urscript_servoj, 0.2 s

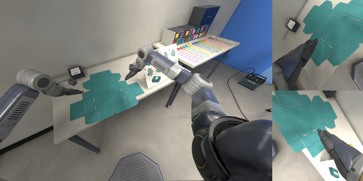R joints 30 79 -70 70 73 -87 -2, 574 -147 936, -25 -20 -95, 75 58 -32, 30, tips 55 104 74, 27 143 97, 4 153 102, -18 145 98, -40 123 85. L joints 55 74 -70 97 65 -95 32, 487 255 936, -32 1 -95, -95 3 32, 29, tips 55 -104 75, 27 -143 96, 4 -153 102, -18 -145 97, -40 -123 85. Torso joints 529. Base. Camera 111 -19 1388, 65 -17 -74, -25 -97 0
servoj([0.5160, 1.3851, -1.2159, 1.2258, 1.2736, -1.5097, -0.0273]) # right
rq_move(176) # right
set_thumb([0.055, 0.104, 0.074]) # right
set_index([0.027, 0.143, 0.097]) # right
set_middle([0.004, 0.153, 0.102]) # right
set_ring([-0.018, 0.145, 0.098]) # right
set_little([-0.040, 0.123, 0.085]) # right
servoj([0.9513, 1.2863, -1.2276, 1.6924, 1.1285, -1.6612, 0.5667]) # left
rq_move(177) # left
set_thumb([0.055, -0.104, 0.075]) # left
set_index([0.027, -0.143, 0.096]) # left
set_middle([0.004, -0.153, 0.102]) # left
set_ring([-0.018, -0.145, 0.097]) # left
set_little([-0.040, -0.123, 0.085]) # left
set_torso([0.529])
set_base([0.000, 0.000, 0.0000])

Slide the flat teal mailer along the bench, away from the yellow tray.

servoj([0.5171, 1.3956, -1.2151, 1.2276, 1.2825, -1.5155, -0.0240]) # right
set_thumb([0.056, 0.104, 0.074]) # right
set_ring([-0.018, 0.144, 0.098]) # right
servoj([0.9481, 1.2962, -1.2203, 1.6911, 1.1381, -1.6685, 0.5690]) # left
rq_move(175) # left
set_torso([0.508])
set_base([0.000, 0.000, -0.0001])
